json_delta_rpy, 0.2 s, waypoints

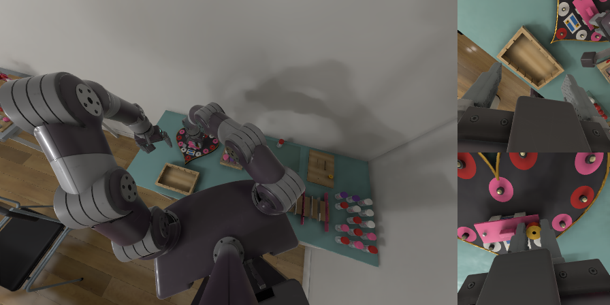R 508 21 53, 0 0 -100, -53 -85 0, 22. L 426 190 259, 0 0 -100, 0 -100 0, 94. Base. Head -17 63. Camera 2 -18 880, 43 -13 -89, -30 -95 0

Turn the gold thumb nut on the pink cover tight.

{"right": {"position": {"x": -0.2, "y": 0.0, "z": -3.9}, "rotation": {"roll": 0.0, "pitch": 0.1, "yaw": -10.8}, "grip": 0.00}, "left": {"position": {"x": 0.7, "y": 0.9, "z": -0.5}}, "base": {"forward": 0.1, "left": 0.5, "turn_left": 0.0}, "head": {"pan": 0.0, "tilt": -0.5}}
